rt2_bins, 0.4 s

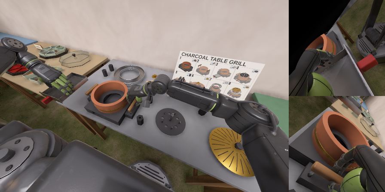R 380 220 83, 0 16 -99, 2 99 16, 17, tips 15 30 124, 20 62 126, 6 62 125, -10 43 56, -22 42 51. L 258 591 155, 2 -1 -100, -3 100 -1, 96, tips 15 21 120, 22 -114 121, 5 -111 124, -12 -111 120, -28 -100 104. Base. Head 23 48. Camera 95 35 518, 62 26 -75, 39 -92 0

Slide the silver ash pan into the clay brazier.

0 127 127 142 128 128 128 172 128 125 129 130 133 128 128 133 128 128 125 133 129 126 132 81 94 141 126 128 123 0 128 128 128 128 128 128 128 128 128 128 128 128 128 128 128 128 128 128 128 128
